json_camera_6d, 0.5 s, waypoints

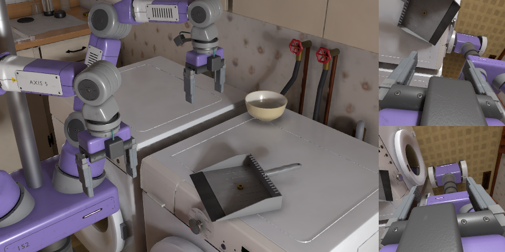R -167 113 938, 2 87 49, -77 32 -55, 94. L 43 -92 1216, 2 87 49, -77 32 -55, 94. Camera 865, -2 -87 -49
{"right": {"position": [-0.167, 0.113, 0.938], "rotation": [0.632, 0.371, -0.680, -0.775, 0.320, -0.546], "gripper": 0.094}, "left": {"position": [0.043, -0.092, 1.216], "rotation": [0.632, 0.371, -0.681, -0.775, 0.319, -0.545], "gripper": 0.094}}

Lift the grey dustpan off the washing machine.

{"right": {"position": [-0.167, 0.113, 0.938], "rotation": [0.632, 0.371, -0.680, -0.775, 0.320, -0.546], "gripper": 0.094}, "left": {"position": [0.059, -0.082, 1.211], "rotation": [0.720, 0.306, -0.623, -0.691, 0.398, -0.603], "gripper": 0.054}}
